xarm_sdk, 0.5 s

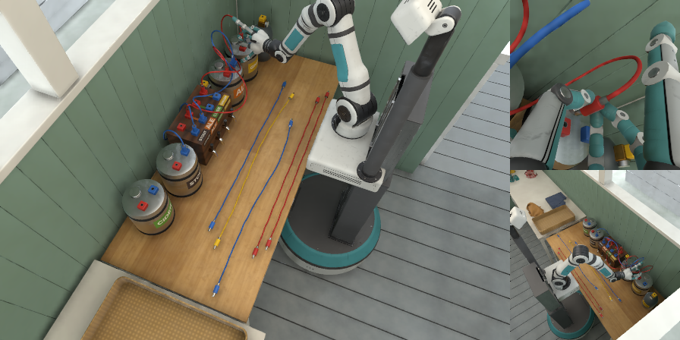R 652 -299 286, 94 -31 -16, -32 -95 -2, 13, tips 0 -14 145, 97 -32 142, 7 13 145, -6 13 146, -112 -36 129. Base. Camera 65 958 1395, 20 -47 -86, -92 -38 0
arm.set_servo_cartesian([652.5, -299.4, 285.6, -173.4, -80.5, -25.1])
arm.set_gripper_position(69)
arm.move_thumb(0.0, -13.9, 145.1)
arm.move_index(96.9, -31.8, 142.0)
arm.move_middle(7.3, 13.0, 144.8)
arm.move_ring(-6.5, 12.9, 145.8)
arm.move_little(-111.8, -36.2, 129.3)
base.move(0.0, 0.0, 0.0)

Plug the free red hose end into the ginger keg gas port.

arm.set_servo_cartesian([665.5, -303.8, 256.8, -173.5, -80.5, -25.0])
arm.set_gripper_position(110)
arm.move_thumb(0.0, 19.5, 116.9)
arm.move_index(99.8, -32.9, 139.8)
arm.move_middle(-9.6, -13.5, 121.7)
arm.move_ring(11.5, -15.1, 120.5)
arm.move_little(-112.0, -36.7, 128.7)
base.move(0.0, -0.1, 0.0)
